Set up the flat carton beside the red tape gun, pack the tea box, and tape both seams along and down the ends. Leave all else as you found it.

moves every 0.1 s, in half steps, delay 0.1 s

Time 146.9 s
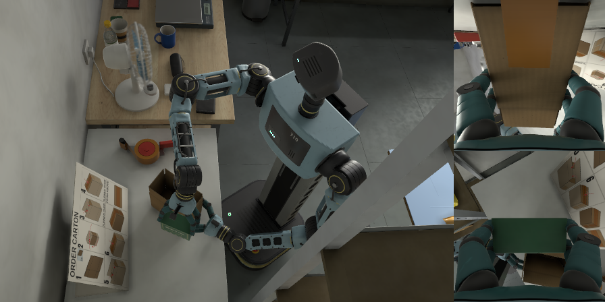C558 R490803362488594468407500537104t519441632i519561632m481564631r481437631e489742454 L502848388416500554446500416105t519560631i519439631m481438632r481561631e618815362

L513500439500486500500 B491498476
L513500439500488500500 B491498476
L513498439500488500500 B491497476
L511498440500488500500 B491497477
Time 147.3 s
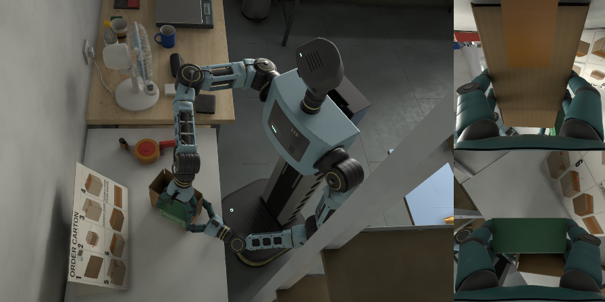C558 R488803373485594469410500543104t519441632i519561632m481564631r481437631e493742465 L502848388416500554446500416105t519560631i519439631m481438631r481561631e618814362

L511498444500488500500t500486503i500524504m500516503r500485503 B492497479
L510500447500488500500 B492498480
L509500450501490502500 B493498481
L509498454501490502500 B493498482
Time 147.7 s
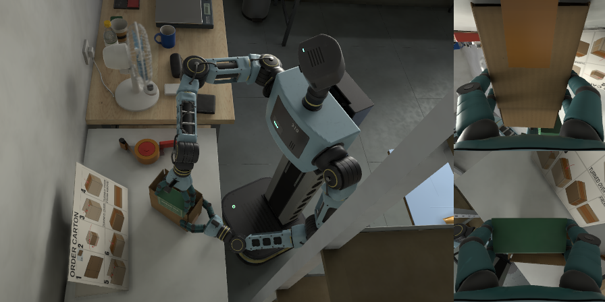C558 R486803383484594470413500549104t519441632i519561632m481564631r481437631e497742475 L502848387416500554446500416105t519560631i519439631m481438631r481561631e617814362

L509500457500492500500 B494498483
L509498461500492500500e509494486 B494498485
L507500467500492500500 B495498487
L507498471 B496499489
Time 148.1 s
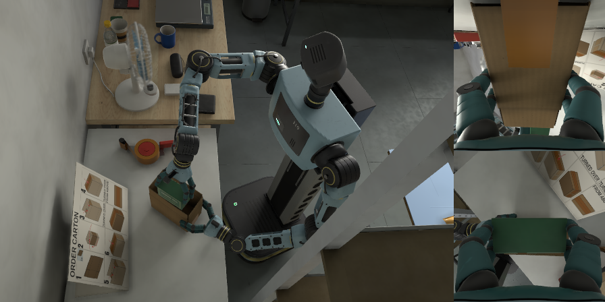C558 R485803391482594471415500553104t519441632i519561632m481564630r481437631e501742482 L502848387416500554446500416105t519560631i519439631m481438631r481561631e617813363

L505500475500494500500 B497499491
L505500479 B497499492
L503500485500496500500 B497499494
L504498491
